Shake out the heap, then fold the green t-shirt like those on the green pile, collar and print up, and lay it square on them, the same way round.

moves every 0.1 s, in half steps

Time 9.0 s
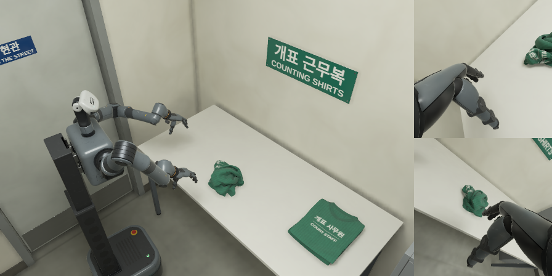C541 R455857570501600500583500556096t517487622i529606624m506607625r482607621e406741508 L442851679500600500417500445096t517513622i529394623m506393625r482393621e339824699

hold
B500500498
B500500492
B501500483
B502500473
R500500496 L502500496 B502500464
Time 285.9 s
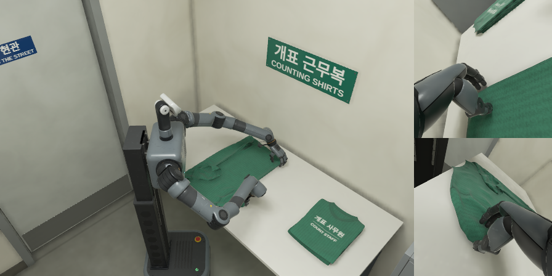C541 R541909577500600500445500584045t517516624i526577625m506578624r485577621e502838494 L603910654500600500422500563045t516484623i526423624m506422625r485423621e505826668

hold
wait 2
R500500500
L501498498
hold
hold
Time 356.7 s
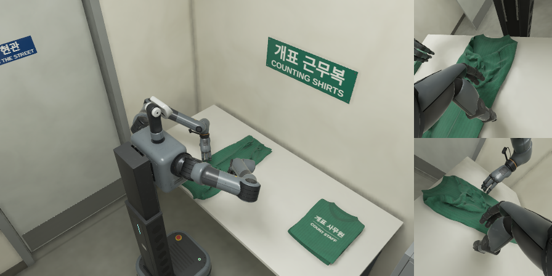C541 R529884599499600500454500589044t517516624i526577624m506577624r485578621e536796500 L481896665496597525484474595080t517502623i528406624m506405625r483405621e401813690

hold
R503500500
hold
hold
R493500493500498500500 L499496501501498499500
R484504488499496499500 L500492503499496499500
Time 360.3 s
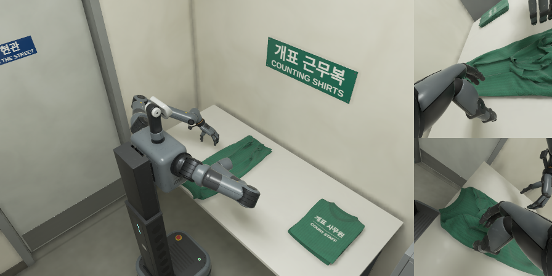C541 R499890601504600494446507584044t517516624i526577624m506577624r485578621e537812505 L491884683498600501405497532080t517502623i528406624m506405625r483405621e386805689

R543486515503522500500 L507500507501484499500
R545486516503522500500 L507500507501484499500
R548486516504522501500 L507500507500484497500
R549488514504522501500 L507500507500484497500
R550490516501522501500 L507500507499486499500
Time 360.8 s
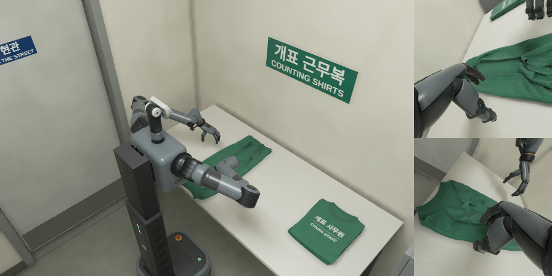C541 R511886606502600497464504593044t517516624i526577624m506577624r485578621e537809502 L493884685499600501402499517080t517502623i528406624m506405625r483405621e385807689

R553492518501520501500 L507500507499486499500
R555492520504520501500 L507500507501484499500
R555494520504522501500 L507500507501484499500
R552496517503520500500 L506500505501486499500
R546498514503516500500 L506500505500488500500
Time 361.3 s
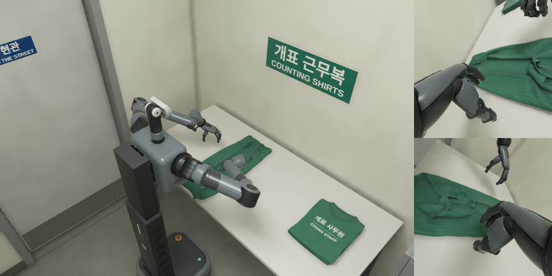C541 R524884610500600499481501598044t517516624i526577624m506577624r485578621e537809503 L495884687500600501400500505080t517502623i528406624m506405625r483405621e385810689

R536498514503512500500 L503500503499492499500
R526498510503510500500 L503500503499494499500
R513500504
R503500500
hold
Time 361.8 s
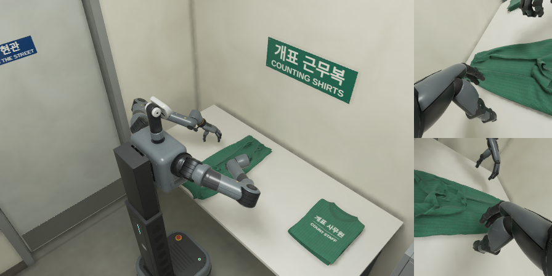C541 R532884613500600501489499599044t517516624i526577624m506577624r485578621e537809503 L496884688500600500400500499080t517502623i528406624m506405625r483405621e385811688

hold
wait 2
B504500500
B516500500
B532500500
B545500500
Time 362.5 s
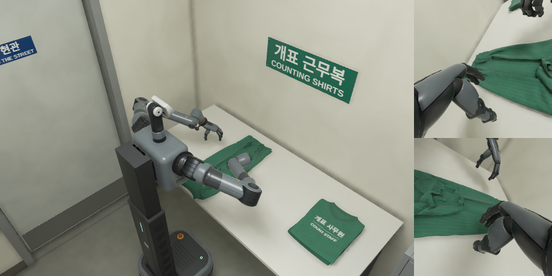C541 R535883616501600501489499599044t517516624i526577624m506577624r485578621e542809508 L500883691501600500400501499080t517502623i528406624m506405625r483405621e390811693

B552500500
B551500500
B544500500
B531500500
B515500500
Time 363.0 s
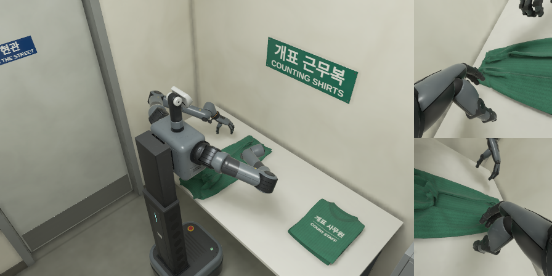C541 R555884634500600500489500599044t517516624i526577624m506577624r485578621e560809524 L519884709500600500400500499080t517502623i528406624m506405625r483405621e408811709

hold
hold
hold
hold
hold
